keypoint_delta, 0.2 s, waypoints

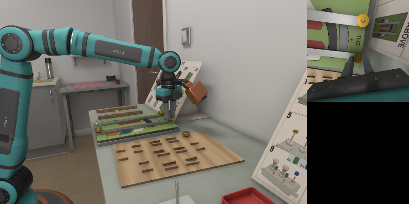R 58 258 808, 0 100 1, 77 0 64, 26. Camera 310, -1 24 97, 100 4 0

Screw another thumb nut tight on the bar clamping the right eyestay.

R500500500495500538505500462
